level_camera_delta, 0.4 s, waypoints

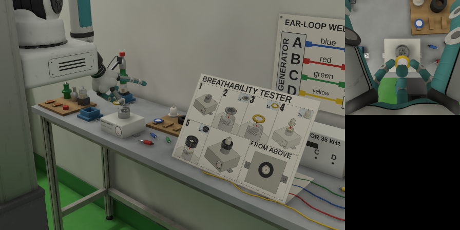R -203 493 1422, 38 83 41, -1 45 -89, 94, tips 0 -119 127, 110 -36 130, 16 20 145, 12 -18 94, -24 -9 146. Camera 624, 0 36 93, 100 0 0

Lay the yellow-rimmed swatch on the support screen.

R518521520500500500485t500500500i501500499m496496498r500500500l505503498
